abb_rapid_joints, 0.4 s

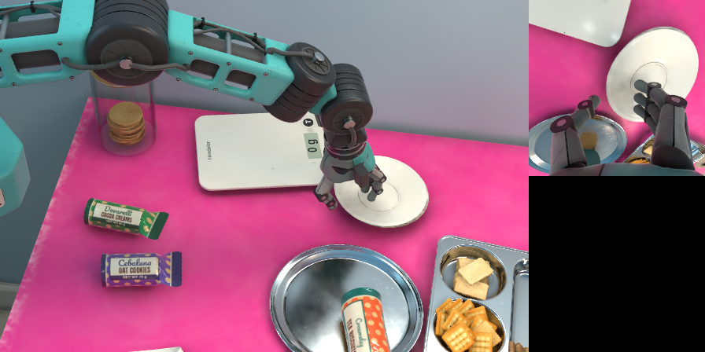R joints -55 74 47 -8 49 -17, 401 588 54, 3 19 -98, 20 96 19, 44, tips 0 -30 122, 19 29 123, 0 29 123, -19 29 123. Camera 987 -111 1090, -50 44 -74, 62 78 5
MoveAbsJ [-54.6,73.8,46.8,-7.6,49.4,-17.4], vmax, fine, tool0;
g_MoveTo 43.8;
Set_thumb [0.0,-29.9,121.6];
Set_index [19.3,28.7,122.7];
Set_middle [0.0,28.7,123.2];
Set_ring [-19.3,28.8,123.0];

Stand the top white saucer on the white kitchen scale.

MoveAbsJ [-56.3,76.0,41.1,-4.7,55.5,-13.7], vmax, fine, tool0;
Set_thumb [0.0,-30.7,121.7];
Set_index [19.3,28.6,122.7];
Set_middle [0.0,28.6,123.3];
Set_ring [-19.3,29.1,122.9];
